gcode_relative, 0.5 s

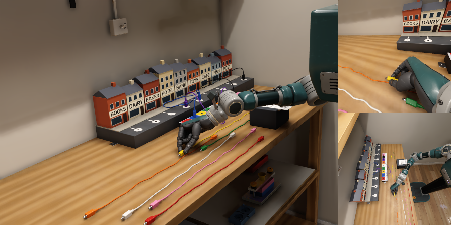R 531 89 17, -5 70 -71, 100 8 0, 0, tips 16 35 125, 16 56 126, 7 44 64, -10 41 57, -22 41 52. Base. Camera -220 1000 550, 62 -71 -32, -77 -64 -8

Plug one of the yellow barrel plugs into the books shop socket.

G91 G1 X-62.0 Y0.9 Z27.4 A-15.6 B-4.9 C4.9 S0.0
M100 (ring) 0.4 1.7 -0.4
M100 (little) -0.6 0.7 -1.5
